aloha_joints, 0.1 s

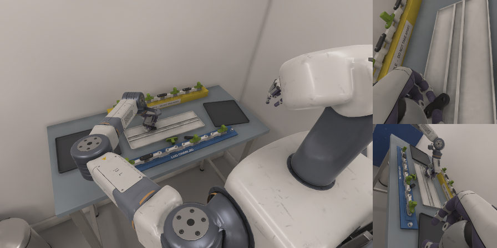R joints 57 101 -57 105 142 -62 -67, 419 -410 201, 13 22 -97, 48 84 26, 15, tips 15 26 124, 15 67 125, 6 44 74, -10 40 66, -21 39 59. L joints 77 21 -86 61 90 -55 -19, 673 64 13, -9 9 -99, -57 81 13, 6, tips 18 -32 107, 18 -60 108, 7 -44 65, -10 -41 58, -21 -41 52. Torso joints 682. Base. Camera -21 321 712, 62 -41 -67, -49 -87 8
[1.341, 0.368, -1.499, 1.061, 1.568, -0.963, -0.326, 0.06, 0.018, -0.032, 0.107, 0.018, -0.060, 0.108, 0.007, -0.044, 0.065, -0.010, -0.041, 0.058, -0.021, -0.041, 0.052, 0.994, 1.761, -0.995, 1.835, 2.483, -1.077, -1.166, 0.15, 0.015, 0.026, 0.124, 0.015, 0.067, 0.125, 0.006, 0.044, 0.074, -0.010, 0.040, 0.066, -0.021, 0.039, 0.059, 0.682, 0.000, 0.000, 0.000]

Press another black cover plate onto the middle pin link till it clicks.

[1.379, 0.421, -1.548, 1.219, 1.484, -0.934, -0.109, 0.00, 0.018, -0.037, 0.104, 0.019, -0.052, 0.104, 0.007, -0.044, 0.063, -0.010, -0.041, 0.057, -0.021, -0.041, 0.051, 0.994, 1.761, -0.995, 1.835, 2.483, -1.077, -1.166, 0.15, 0.015, 0.025, 0.124, 0.015, 0.067, 0.125, 0.006, 0.044, 0.075, -0.010, 0.040, 0.066, -0.021, 0.039, 0.059, 0.681, 0.000, 0.000, 0.000]
